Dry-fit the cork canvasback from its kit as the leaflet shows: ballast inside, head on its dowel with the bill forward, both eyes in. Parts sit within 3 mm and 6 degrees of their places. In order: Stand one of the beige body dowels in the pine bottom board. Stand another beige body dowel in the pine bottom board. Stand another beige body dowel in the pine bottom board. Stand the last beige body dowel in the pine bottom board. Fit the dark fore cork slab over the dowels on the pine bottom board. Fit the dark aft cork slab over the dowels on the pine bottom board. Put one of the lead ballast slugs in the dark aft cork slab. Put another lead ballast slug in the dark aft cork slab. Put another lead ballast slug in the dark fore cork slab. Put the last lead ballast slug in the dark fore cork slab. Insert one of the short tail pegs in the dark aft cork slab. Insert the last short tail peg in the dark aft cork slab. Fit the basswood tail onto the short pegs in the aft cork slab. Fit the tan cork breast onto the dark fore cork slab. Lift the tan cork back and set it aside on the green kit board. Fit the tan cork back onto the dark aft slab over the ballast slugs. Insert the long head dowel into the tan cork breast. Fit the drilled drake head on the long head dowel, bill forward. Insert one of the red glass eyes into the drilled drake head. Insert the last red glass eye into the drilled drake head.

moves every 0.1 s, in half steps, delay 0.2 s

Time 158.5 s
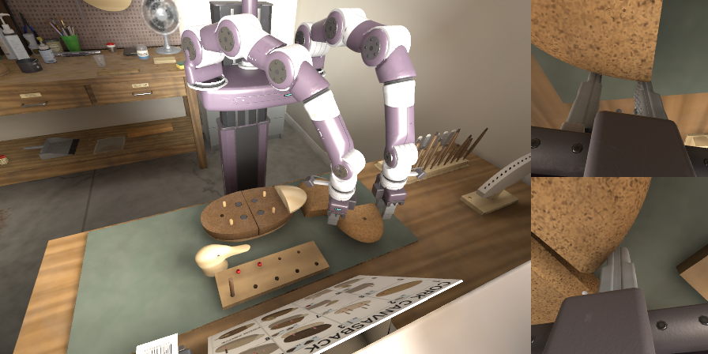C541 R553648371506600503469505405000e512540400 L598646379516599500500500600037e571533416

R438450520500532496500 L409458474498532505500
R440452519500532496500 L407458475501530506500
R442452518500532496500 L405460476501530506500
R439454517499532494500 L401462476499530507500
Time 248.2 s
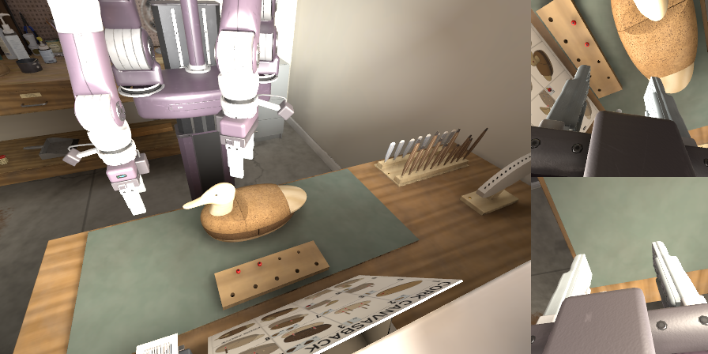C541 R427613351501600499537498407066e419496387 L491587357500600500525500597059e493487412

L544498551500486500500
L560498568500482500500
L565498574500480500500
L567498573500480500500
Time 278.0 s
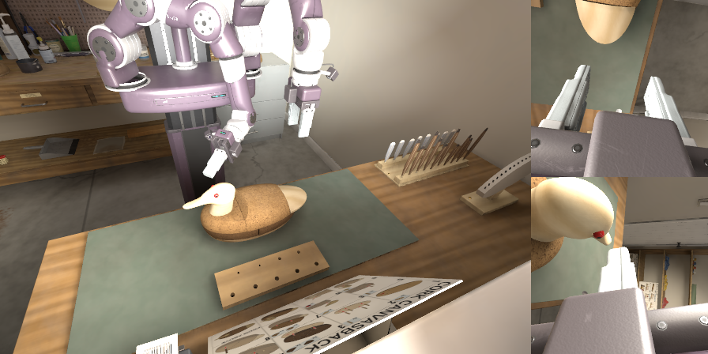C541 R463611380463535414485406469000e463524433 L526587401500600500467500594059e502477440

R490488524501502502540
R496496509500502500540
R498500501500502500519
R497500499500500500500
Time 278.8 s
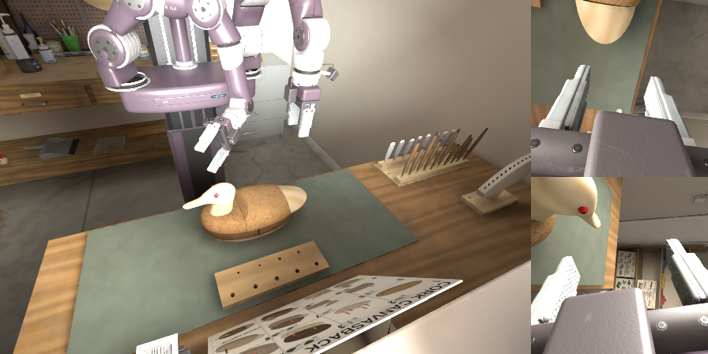C541 R461607386462534414485406470094e462522437 L526587401500600500467500594059e502477440

hold
hold
hold
hold
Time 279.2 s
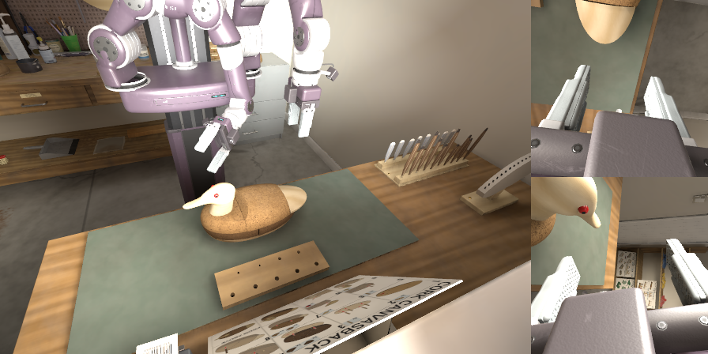C541 R461607386462534414485406470094e462522437 L526587401500600500467500594059e502477440

hold
hold
hold
hold
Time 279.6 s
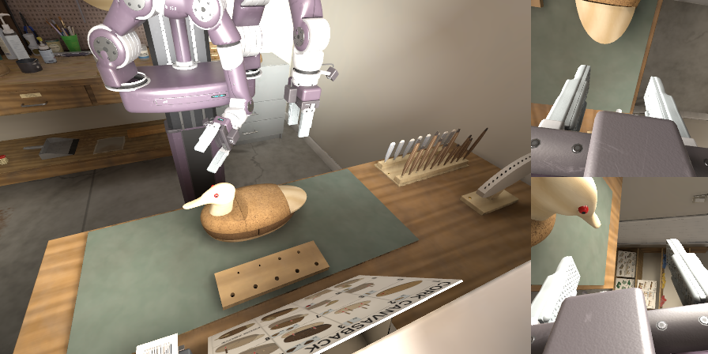C541 R461607386462534414485406470094e462522437 L526587401500600500467500594059e502477440

done
